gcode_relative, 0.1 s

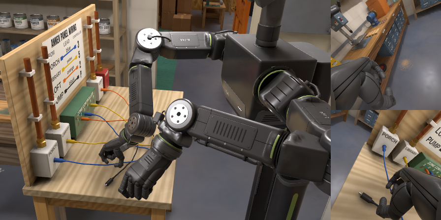R 521 -4 59, 7 9 -99, 79 -61 0, 12, tips 14 22 90, 14 57 92, 5 36 62, -8 33 56, -18 33 50. L 462 332 243, 6 -11 -99, -87 -50 1, 13, tips 14 -21 90, 14 -58 92, 5 -37 62, -8 -34 55, -18 -33 50. Base. Camera 511 858 735, -17 -86 -47, -99 17 4

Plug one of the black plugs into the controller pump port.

T1 G91 G1 X0.3 Y0.3 Z-0.3 A0.0 B0.0 C0.0 S12.4
T2 G91 G1 X0.0 Y0.0 Z0.0 A0.0 B0.0 C0.0 S13.7
